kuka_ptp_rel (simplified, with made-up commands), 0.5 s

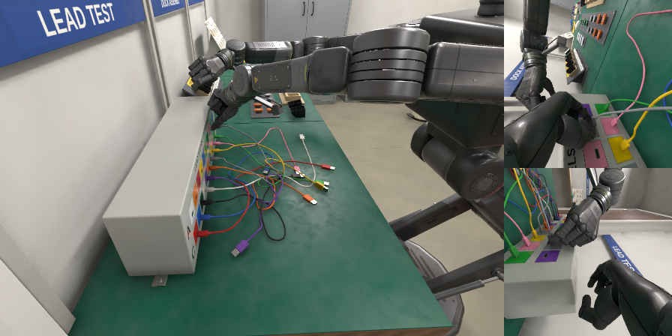R joints 82 40 -70 59 144 -39 -122, 733 -198 173, 80 29 -52, -9 92 38, 6, tips 17 31 106, 18 62 108, 6 43 74, -10 40 66, -21 39 59. L joints 104 7 -112 66 98 -22 -40, 658 -101 99, 61 -4 -79, -1 100 -6, 2, tips 14 -34 124, 17 -58 125, 6 -45 63, -10 -44 56, -22 -42 50. Torso joints 221. Base. Camera 572 623 431, -2 -83 -56, -100 4 -2

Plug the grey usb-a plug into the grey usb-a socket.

R: PTP_REL {A1 -0.01, A2 -0.02, A3 0.02, A4 -0.07, A5 0.02, A6 -0.05, A7 -0.03}
R: GRIP(6.1)
L: PTP_REL {A1 0.08, A2 -0.19, A3 -0.24, A4 0.12, A5 -0.39, A6 0.17, A7 0.66}
L: GRIP(0.0)
